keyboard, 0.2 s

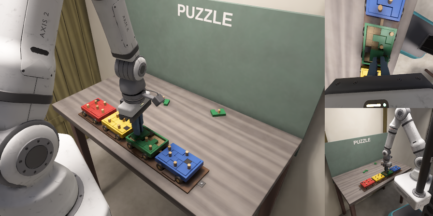R -96 517 604, 0 100 -1, -46 0 -89, 8. Base. Camera 589, -2 58 81, 100 3 0

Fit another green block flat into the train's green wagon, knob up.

> f4 x8
